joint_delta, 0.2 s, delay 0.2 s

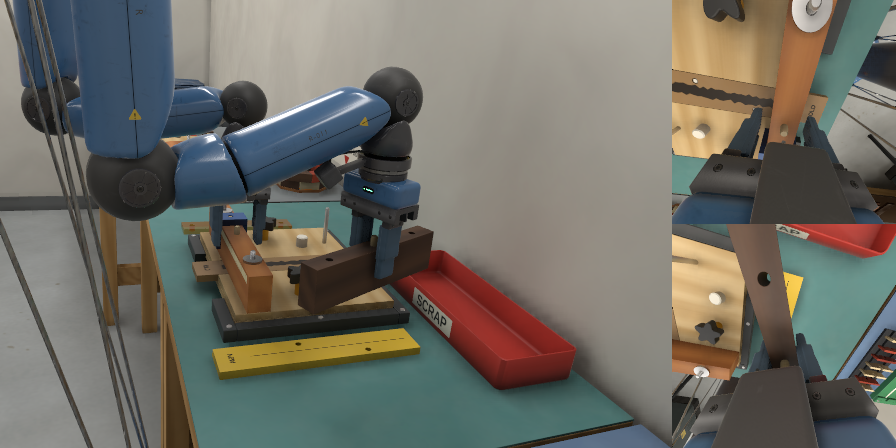R joints 9 -5 119 0 -114 -22, 385 -267 1016, 0 0 -100, 21 -98 0, 34. L joints -41 -7 110 0 -104 -62, 316 15 958, 0 1 -100, -98 22 0, 60. Torso joints 845. Base. Camera -86 -838 1326, 55 77 -33, 83 -55 10

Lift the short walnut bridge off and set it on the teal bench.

R655466461498573573487 L498496444503563503500 B500500500
